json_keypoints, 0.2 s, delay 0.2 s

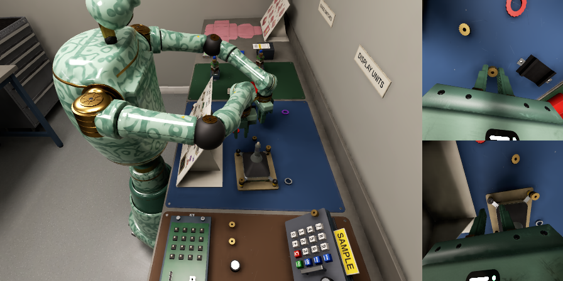R 461 -17 131, 0 0 -100, 99 11 0, 30. L 572 166 58, 0 0 -100, -31 95 0, 21. Base. Camera 401 -749 848, -6 70 -71, 100 4 -5
{"right": {"points": [461.1, -17.4, 250.9, 436.6, -20.2, 130.9, 485.9, -14.6, 130.9]}, "left": {"points": [572.5, 165.7, 178.4, 565.6, 185.3, 58.5, 578.2, 146.4, 58.4]}, "base": [0.0, 0.0, 0.000]}

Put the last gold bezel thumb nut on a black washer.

{"right": {"points": [460.7, -16.9, 251.4, 436.2, -19.7, 131.4, 485.5, -14.1, 131.4]}, "left": {"points": [572.5, 166.0, 178.4, 566.9, 181.3, 58.5, 576.8, 150.8, 58.4]}, "base": [1.8, -24.0, 0.190]}
